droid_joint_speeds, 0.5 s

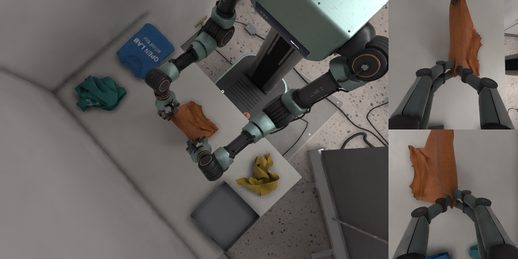R joints 18 -8 89 11 -97 4, 557 -130 157, 16 35 -92, 99 -3 15, 0, tips 0 -9 145, 12 6 147, -12 7 146. L joints 32 -9 64 23 -100 7, 565 29 156, -12 -47 -87, -99 4 11, 1, tips 0 13 145, 12 -5 147, -12 -5 147. Torso joints 856. Base. Camera 615 73 1322, -7 -7 -99, -73 68 0

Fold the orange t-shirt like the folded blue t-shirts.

[0.29, -0.05, -0.13, -0.27, -0.13, -0.23, 1.00, 0.000, 0.000, 0.000, 0.000, 0.000, 0.000, 0.000, 0.000, 0.000, 0.09, -0.02, 0.07, 0.11, -0.04, 0.36, 1.00, 0.000, 0.000, 0.000, 0.000, 0.000, 0.000, 0.000, 0.000, 0.000, 0.000, 0.000, 0.000, 0.000]
